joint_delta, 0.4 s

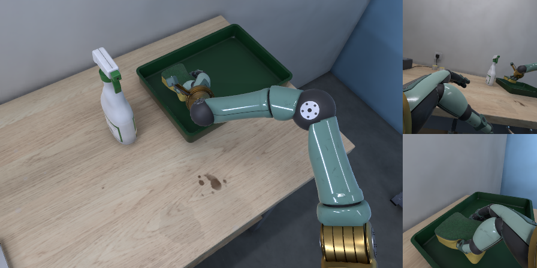R joints 147 52 2 88 60 62 -7, 433 -542 92, 66 -38 -65, -50 -86 -1, 37, tips 12 17 104, 18 66 105, 4 67 106. L joints 140 44 9 109 58 -49 -79, 384 89 126, -25 -87 -42, -89 38 -26, 81, tips 13 10 103, 18 -89 104, 3 -89 105. Torso joints 632. Camera 328 -4 736, 4 -53 -85, -98 -18 6

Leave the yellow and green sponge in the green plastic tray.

R315505551318506391498489t501504500i500497500m500498500 L501501498500498499500500
